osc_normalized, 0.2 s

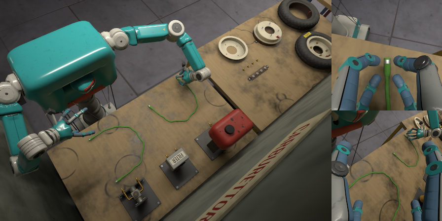R 321 -93 308, -24 79 -56, 97 23 -8, 126, tips 0 -73 123, 72 0 123, 0 72 123, -72 0 123. L 280 559 37, -60 -13 -79, -69 58 43, 33, tips 0 23 123, 23 0 123, 0 -23 123, -23 0 123. Base. Camera 756 -67 1164, -28 32 -90, 61 79 9

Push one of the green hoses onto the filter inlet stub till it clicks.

[0.000, 0.000, 0.000, 0.000, 0.000, 0.000, -1.00, 0.000, 0.000, 0.000, 0.000, 0.000, 0.000, 0.000, 0.000, 0.000, 0.000, 0.000, 0.000, 0.001, 0.003, -0.029, 0.002, -0.005, 0.000, 0.48, 0.000, 0.000, 0.000, 0.000, 0.000, 0.000, 0.000, 0.000, 0.000, 0.000, 0.000, 0.000, 0.000, 0.000, 0.000]
